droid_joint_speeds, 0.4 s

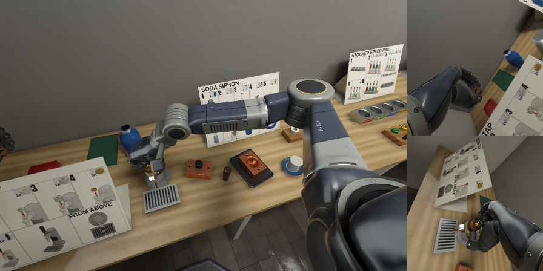R joints 23 85 -98 95 77 -47 11, 452 53 216, 0 -1 -100, 42 91 -1, 20, tips 17 22 106, 17 71 108, 6 43 74, -10 40 66, -22 38 59. L joints 68 56 -38 109 59 -90 -18, 493 364 378, 32 12 -94, -89 39 -25, 14, tips 15 -31 124, 23 -61 125, 6 -60 125, -10 -43 56, -22 -42 51. Torso joints 665. Base. Head -17 49. Camera 108 -22 724, 63 -20 -75, -30 -95 0

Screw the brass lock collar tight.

[-0.21, -0.25, 0.37, -0.67, 1.06, -0.67, -2.31, 0.79, 0.000, 0.000, 0.000, 0.000, 0.000, 0.000, 0.000, 0.000, 0.000, 0.000, 0.000, 0.000, 0.000, 0.000, 0.000, 0.00, 0.00, 0.00, 0.00, 0.00, 0.00, 0.00, 1.00, 0.000, 0.000, 0.000, 0.000, 0.000, 0.000, 0.000, 0.000, 0.000, 0.000, 0.000, 0.000, 0.000, 0.000, 0.000, 0.000, 0.000, 0.000, 0.000, 0.00, 0.00]
